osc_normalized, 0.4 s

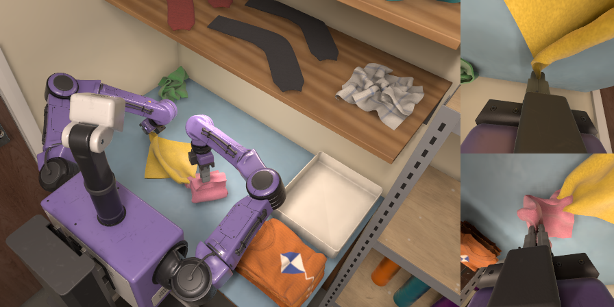R 429 23 89, -12 -19 -97, 50 83 -23, 7. L 489 374 50, 2 58 -82, -100 5 0, 3. Base. Camera -196 -507 1189, 53 37 -76, 61 -79 4

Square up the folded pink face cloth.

[0.012, 0.018, -0.025, -0.020, -0.003, 0.001, 0.91, 0.000, 0.000, 0.000, 0.000, 0.000, 0.000, 0.94, 0.000, 0.000, 0.000]
